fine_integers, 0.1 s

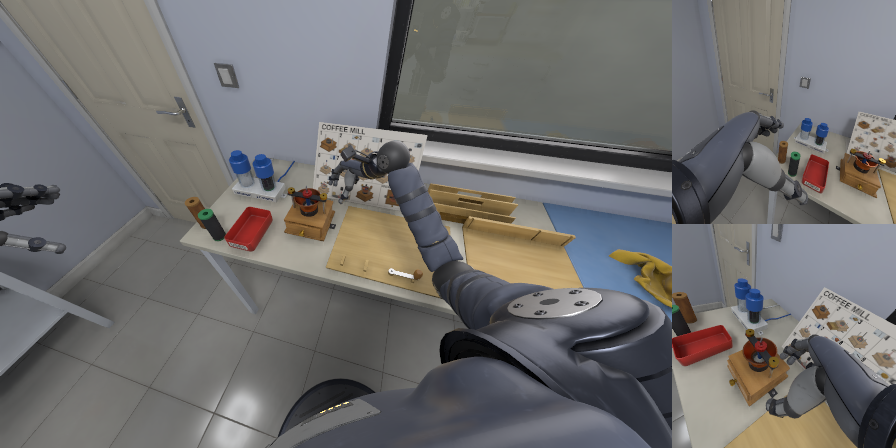R 600 -249 226, 10 41 -91, 99 -11 6, 65, tips 15 7 124, 23 87 126, 6 86 125, -10 40 66, -21 39 60. L 541 297 401, 28 -70 -65, -95 -12 -28, 96, tips 15 12 123, 21 -106 124, 4 -106 125, -13 -107 122, -28 -104 102. Base. Head -24 49. Camera 122 -32 674, 60 -27 -75, -41 -91 0
60020,-24920,22599,-21185,-19135,-5175,6488,1479,692,12447,2349,8745,12576,623,8614,12545,-972,3982,6610,-2142,3860,5965,54137,29674,40120,18348,-18314,10935,9600,1502,1196,12309,2112,-10563,12425,397,-10616,12531,-1256,-10692,12153,-2815,-10436,10223,0,0,0,-4176,8534

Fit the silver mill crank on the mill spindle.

55467,-27504,21640,-20476,-20584,-4261,4645,1479,1792,12447,2349,7745,12576,623,7515,12545,-978,4041,6553,-2125,3856,5972,54124,29680,40120,18356,-18317,10936,9600,1501,1195,12310,2112,-10563,12425,397,-10616,12531,-1257,-10692,12153,-2815,-10435,10223,1,0,-2,-4169,8534
